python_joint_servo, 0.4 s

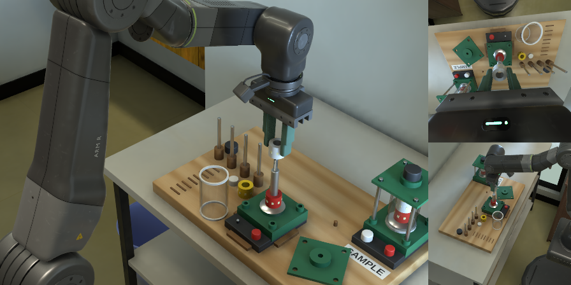R joints -7 29 81 0 70 6, 548 -8 224, 0 0 -100, -1 100 0, 31. Torso joints 457. Base. Camera -182 -663 946, 53 60 -59, 75 -66 0
arm.servo_j([-0.118, 0.500, 1.421, 0.000, 1.223, 0.111])
arm.gripper.move(0.031)
torso.move(0.457)
base.move(0.000, 0.000, 0.000)

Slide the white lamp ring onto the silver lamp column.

arm.servo_j([-0.119, 0.515, 1.443, 0.000, 1.186, 0.113])
arm.gripper.move(0.021)
